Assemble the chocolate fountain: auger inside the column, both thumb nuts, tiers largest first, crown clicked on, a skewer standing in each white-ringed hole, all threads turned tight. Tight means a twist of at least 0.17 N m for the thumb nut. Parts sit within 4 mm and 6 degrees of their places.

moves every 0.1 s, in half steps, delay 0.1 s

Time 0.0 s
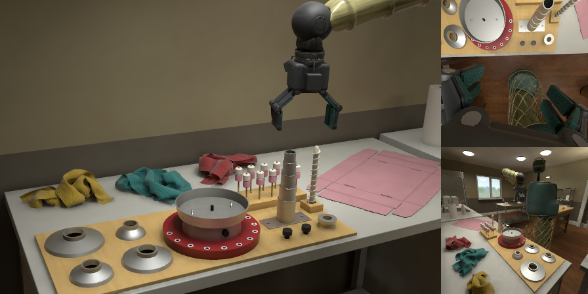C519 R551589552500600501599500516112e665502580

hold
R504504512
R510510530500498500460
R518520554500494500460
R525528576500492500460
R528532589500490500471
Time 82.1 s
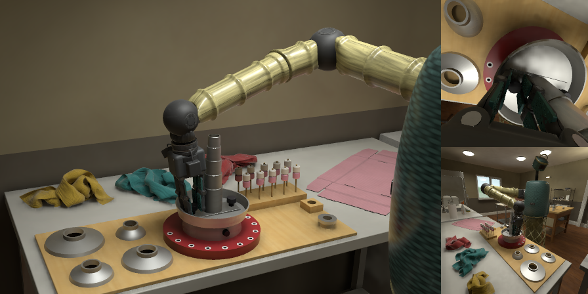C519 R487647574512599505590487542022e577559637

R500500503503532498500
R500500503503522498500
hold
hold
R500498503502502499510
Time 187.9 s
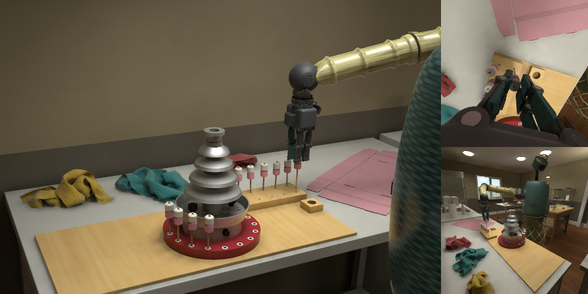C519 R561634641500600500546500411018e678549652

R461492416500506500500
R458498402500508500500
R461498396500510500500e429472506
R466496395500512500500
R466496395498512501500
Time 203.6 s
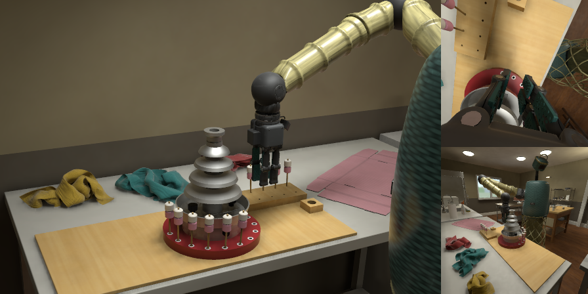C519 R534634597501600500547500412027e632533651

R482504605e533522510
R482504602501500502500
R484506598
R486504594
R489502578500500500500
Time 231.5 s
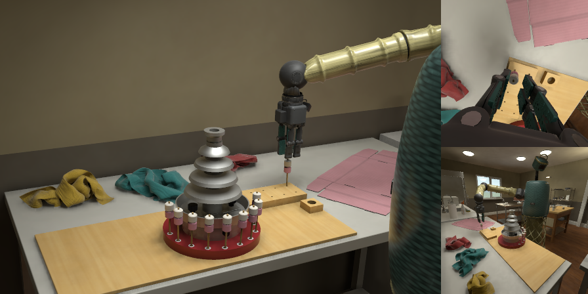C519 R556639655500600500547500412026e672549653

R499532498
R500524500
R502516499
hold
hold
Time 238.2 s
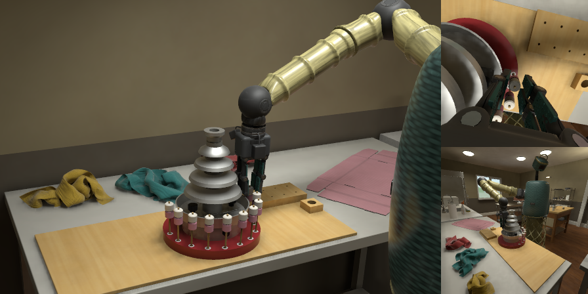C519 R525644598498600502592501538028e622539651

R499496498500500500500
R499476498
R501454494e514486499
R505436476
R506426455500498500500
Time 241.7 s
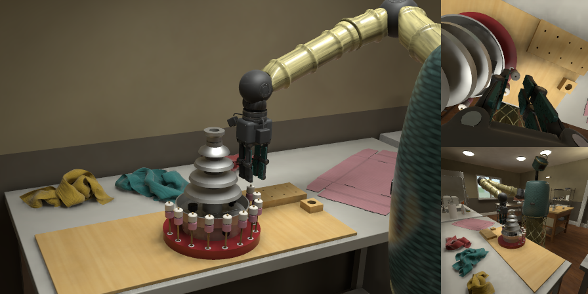C519 R526635599501600500584499554028e626538652

hold
hold
R498512497
R498526497
R498532497
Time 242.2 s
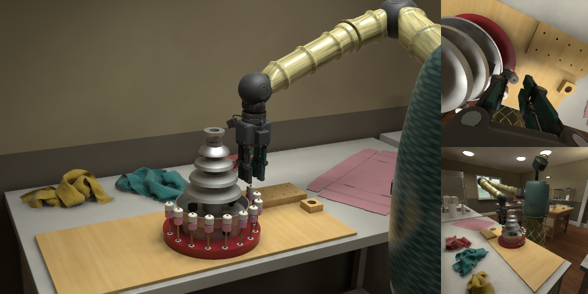C519 R525638600500600501584499554028e625539652

R499530498
R502524499
R502516499
hold
R499502498
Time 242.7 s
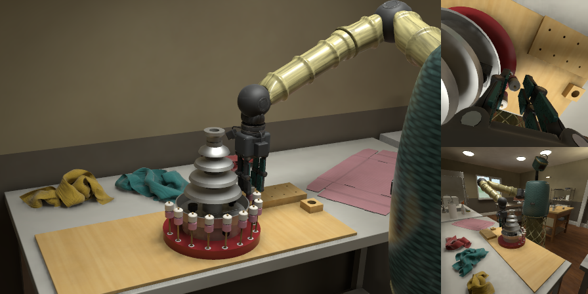C519 R525644600500600501584499554028e623541652

R499500498498500501487
hold
hold
hold
R500500497
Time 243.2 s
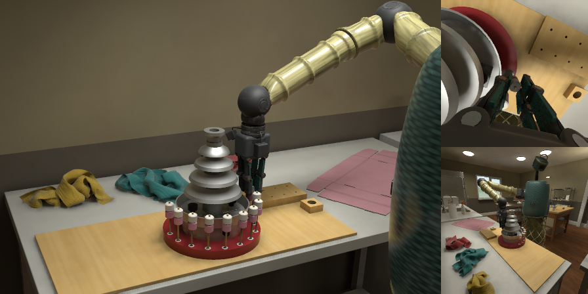C519 R525644599500600500584501554019e624541652

R497498490502500499495
R495496481
R495490484503500500500
R496484491503500500500
R498486497
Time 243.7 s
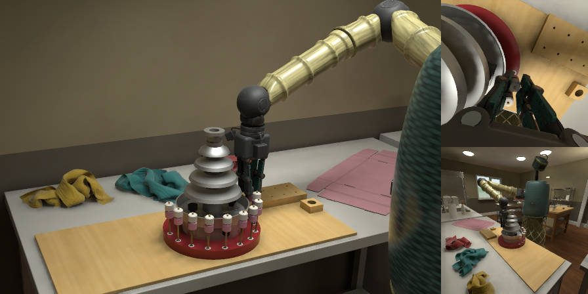C519 R524643597500600501584499554018e621539651

hold
R500500500
hold
hold
R501504502
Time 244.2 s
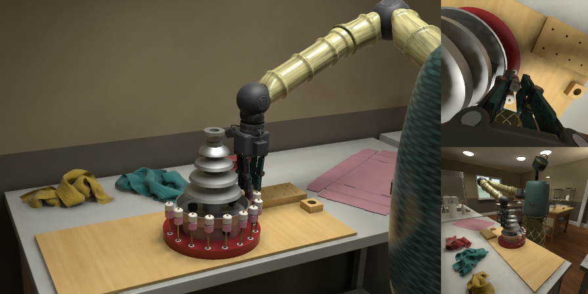C519 R524642597500600501584499554018e621539651

R501510504501500502500
R501512504
R500510503
R501506502
hold
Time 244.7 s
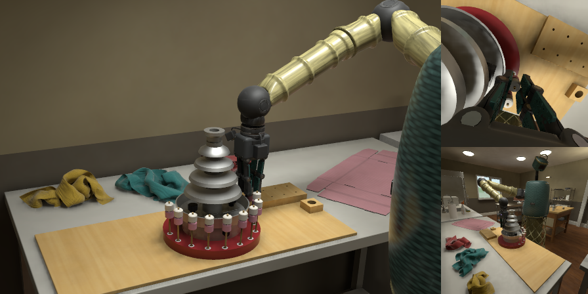C519 R524644597499600502584500554018e621540651

R500502500500500500500
R500502500500500500510
hold
R500502500500500500508
hold
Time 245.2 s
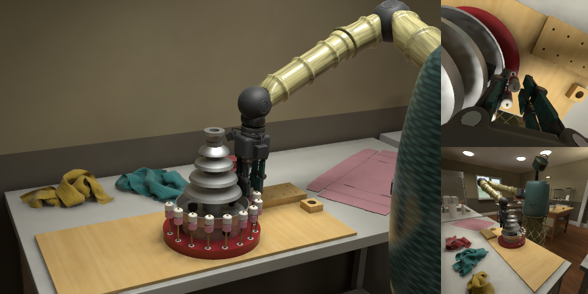C519 R524645598499600501584500554027e622540652

R499496498
R500480497
R500464497e513492500
R506458488500508500500
R510462477499518498500
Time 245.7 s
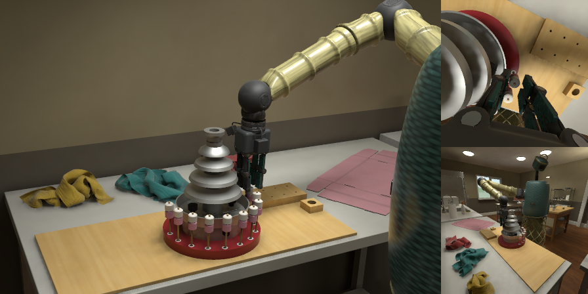C519 R525638597498600501585501552026e624538651

R511476472499524498500
R509492473499526498500
R510500477499522498500
R508500481499518498500
R508500484499514498500
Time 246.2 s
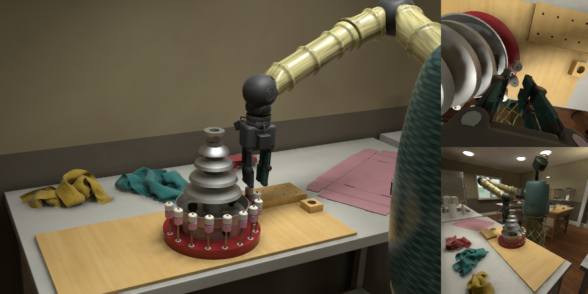C519 R528635590500600500594500533026e623536651

R505500486500508500500
R501500492500504500500
hold
hold
R503508500500494500500
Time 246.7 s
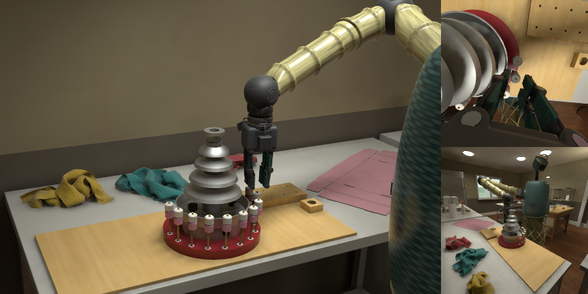C519 R529635588500600500596500529026e623535650

R503516500500488500500
R501528502500488500500
R501536502500490500500
R500532500
R499522498
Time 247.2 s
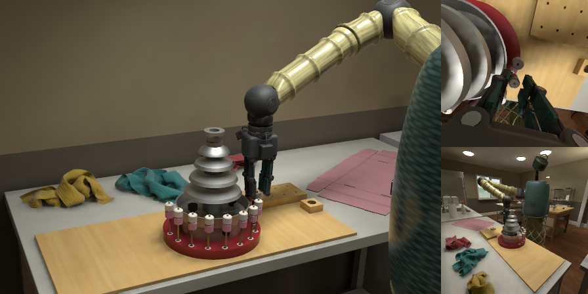C519 R529643589500600500593500537026e621539651

R500512497
hold
hold
R500500500500500500489
hold
hold
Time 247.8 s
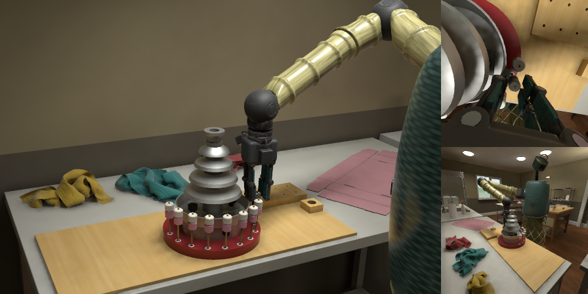C519 R529644589500600500593500537020e621539651

hold
R502500499
R500500493499500498495
R496498485
R495490486502500499500
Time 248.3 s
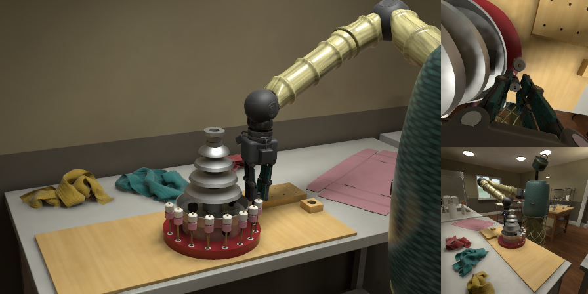C519 R529644588500600499593500537018e619539651

R495484494504500499500
R499488498
hold
hold
hold
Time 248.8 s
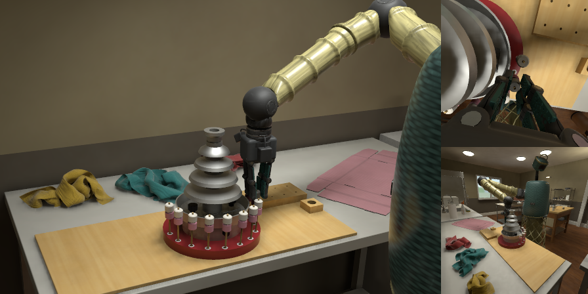C519 R528642587501600501593499537018e618537650

R501502502
R502506503
R501510504500500503500
R501510504
R501506502
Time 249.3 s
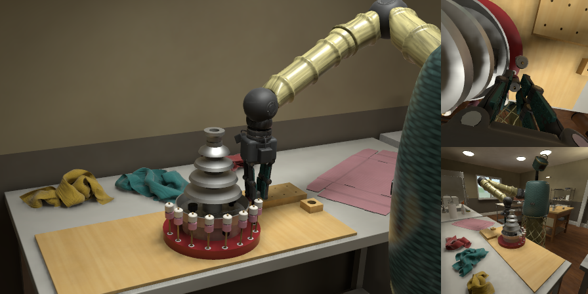C519 R529644588500600501593500537018e619539651

R500502500503500500500
hold
R500500500502500499510
R500500500500500500500
R500500500500500500504
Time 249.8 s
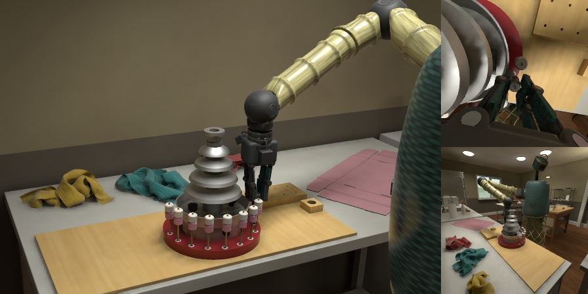C519 R529644588499600502593500537029e619539651

hold
R499496498
R499480498
R499460496e513488500
R499440483500498500500
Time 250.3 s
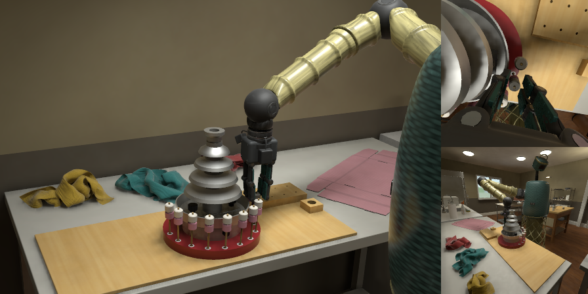C519 R528641588499600502593500537027e621537650

R499428468
R491424452500496500500
R484424439499494498500
R475426438499492498500
R471428442499492498540
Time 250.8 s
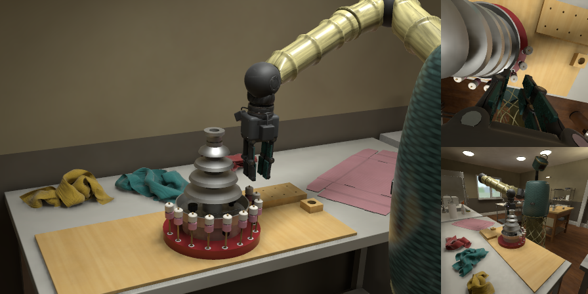C519 R527622576499600501591500541027e616525645

R469432446499492498540
R470436450497492500540e465472477
R473446458497494500540e471480482
R480458467499496498540
R486472478500498500530
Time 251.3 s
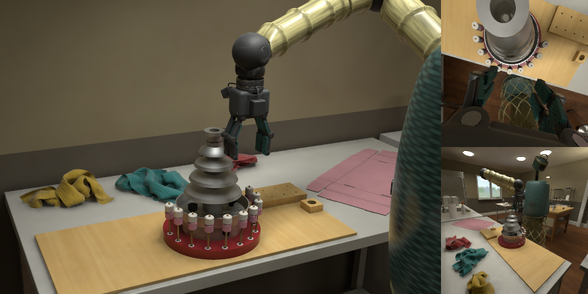C519 R519605563500600500588500547089e606517639

R491482484
R496490491
hold
hold
hold
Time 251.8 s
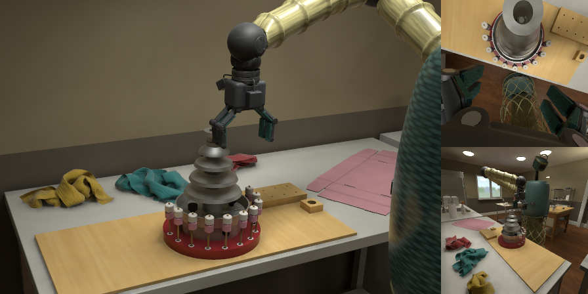C519 R518601560500600500588500547112e605515638

hold
R493506498500508500500
R485512497500516500460
R477518493500526500460
R472520493500534500460
R472518493500536500460
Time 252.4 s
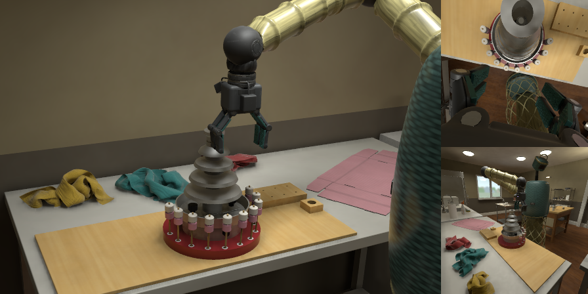C519 R514604559500600500594500533073e600515635

R475516494500536500460
R478516494500538500500
R478514494500538500500
R479514496500538500500
R481514495500538500500
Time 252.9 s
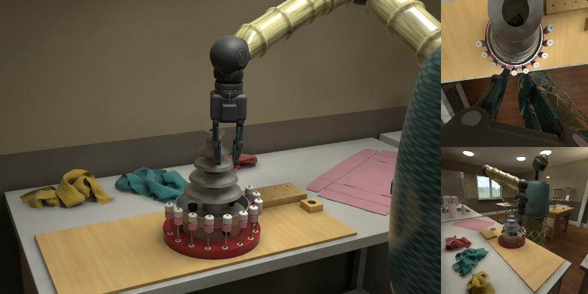C519 R507609557501600500600499498028e593513631

R481514495501538502500
R482512496501538502500
R483512498500536500500
R483512498500536500500
R483512498500538500500
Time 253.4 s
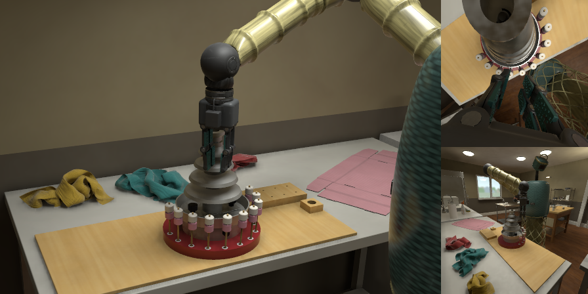C519 R502613557500600500593500462028e588511627

R482512496500538500500
R482512496500538500500
R483510498500538500500
R484510499502538499500
R484512499502536499500
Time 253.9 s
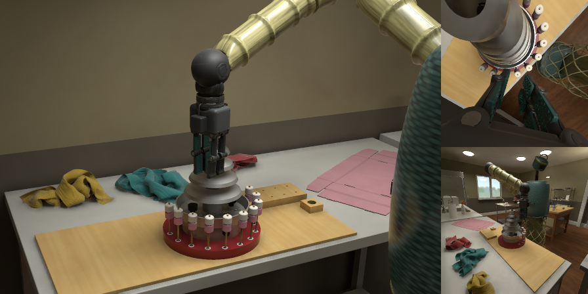C519 R497616556500600500573500431028e583509623

R484512499500536500500
R484510499501538502500
R486510501501538502500
R486510501500538500500
R484510502500538500500
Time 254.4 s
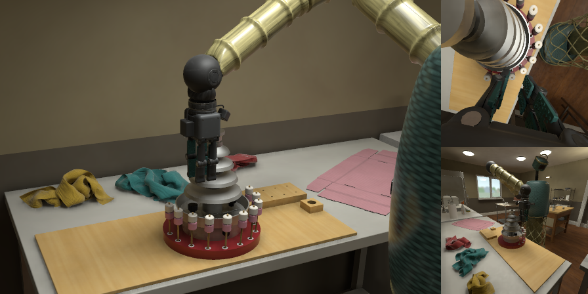C519 R493619556500600500543500410028e579508619

R484512502500538500500
R484512502500536500500
R484510502500536500500
R485510504500538500500
R485512504500538500500
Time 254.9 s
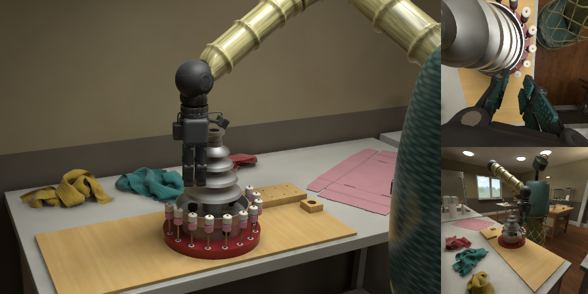C519 R488622557501600500509500400028e575507615

R484512505501538502500
R482512506503538500500
R483514508502538499500
R483514508500536500500
R484514509500536500500
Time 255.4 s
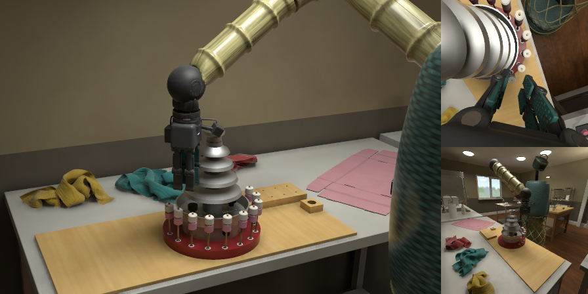C519 R484626559501600500472500404028e571506611

R483514511500538500500
R483516511500538500500
R480518513501538502500
R479518516501536502500
R481518517500534500500
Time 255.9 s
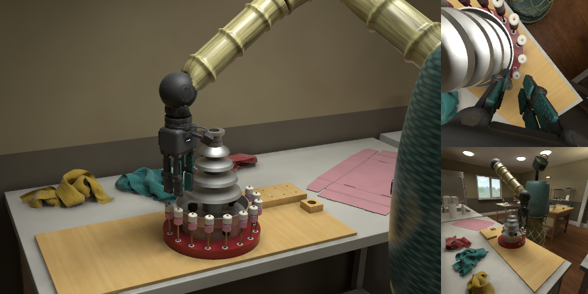C519 R479630562500600500440500420028e567506607

R482518519500530500500
R483518518500524500500
R488514514500518500500
R493510510500512500500
R496504505
